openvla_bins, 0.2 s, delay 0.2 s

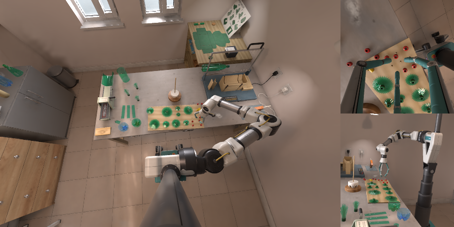R 292 51 1136, 0 37 93, -81 54 -22, 44, tips 0 -26 200, 26 15 200, -25 14 200. Base. Camera 1156, -1 -37 -93

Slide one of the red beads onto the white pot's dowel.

128 128 128 128 128 128 31 128 134 126 119 123 125 137 123 125 128 128 128
